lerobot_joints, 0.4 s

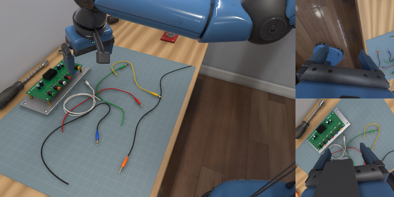R joints 36 29 71 -14 -86 45, 513 -603 115, 5 -34 -94, -99 -14 0, 94. L joints -29 23 95 1 -108 -139, 526 -38 183, 14 -9 -99, 19 -97 12, 94. Torso joints 765. Camera 625 -123 477, -37 -58 -73, -87 50 5
{"right_j1.pos": 36.5, "right_j2.pos": 28.5, "right_j3.pos": 71.5, "right_j4.pos": -14.2, "right_j5.pos": -85.7, "right_j6.pos": 45.0, "right_grip.pos": 100, "left_j1.pos": -29.4, "left_j2.pos": 23.1, "left_j3.pos": 94.6, "left_j4.pos": 0.7, "left_j5.pos": -107.9, "left_j6.pos": -139.0, "left_grip.pos": 100, "t1.pos": 765.1}

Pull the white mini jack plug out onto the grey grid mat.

{"done": true}
